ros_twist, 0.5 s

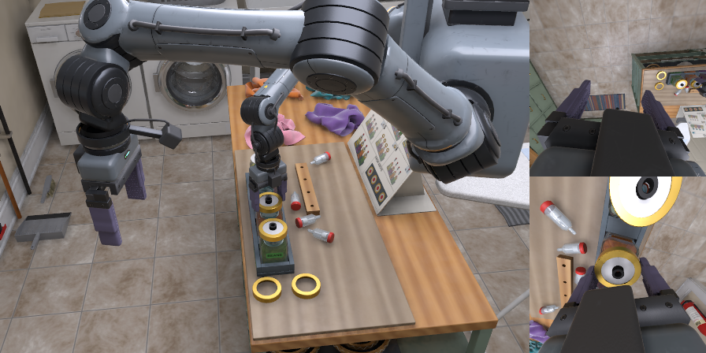R 418 -199 146, 1 0 -100, 76 65 0, 77. L 527 418 606, 0 0 -100, 0 -100 0, 94. Base. Camera 207 991 1121, 15 -79 -59, -99 -16 -3

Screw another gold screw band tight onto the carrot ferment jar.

right_twist: {linear: {x: -0.001, y: -0.002, z: -0.001}, angular: {x: 0.00, y: 0.00, z: -1.95}}
right_gripper: {position: 0.067}
left_twist: {linear: {x: 0.000, y: 0.000, z: 0.000}, angular: {x: 0.00, y: 0.00, z: 0.00}}
left_gripper: {position: 0.094}
cmd_vel: {linear: {x: 0.000, y: 0.000}, angular: {z: 0.000}}
